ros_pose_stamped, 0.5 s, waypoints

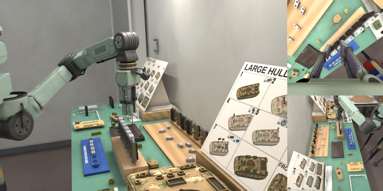R 650 -73 1006, -1 -1 -100, -72 -69 1, 28. Base. Camera 459 -1035 1275, 24 95 -22, 96 -26 -6
pose: {position: {x: 0.6495, y: -0.0734, z: 1.0060}, orientation: {x: 0.921, y: -0.391, z: -0.001, w: 0.004}}
gripper: {position: 0.0278}
base: {forward: 0.0000, left: 0.0000, turn_left: 0.000}

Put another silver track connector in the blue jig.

pose: {position: {x: 0.7970, y: -0.1616, z: 0.9285}, orientation: {x: 0.993, y: -0.115, z: 0.000, w: 0.000}}
base: {forward: -0.0001, left: 0.0001, turn_left: 0.000}
